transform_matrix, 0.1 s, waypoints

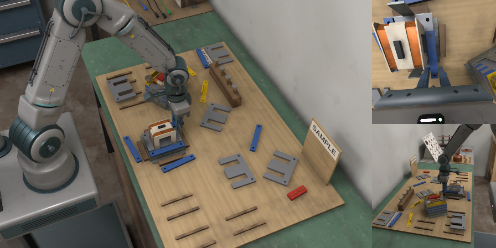R 480 38 58, 0 0 -100, 1 100 0, 23. Base. Camera 143 -849 1138, 25 61 -76, 92 -39 -1
matrix: -1.000 0.005 0.000 0.480 0.005 1.000 0.002 0.038 0.000 0.002 -1.000 0.058; gripper: 0.023
base: 0.000 0.000 0.000

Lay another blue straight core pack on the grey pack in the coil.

matrix: -1.000 -0.004 0.005 0.494 -0.004 1.000 0.005 0.038 -0.005 0.005 -1.000 0.058
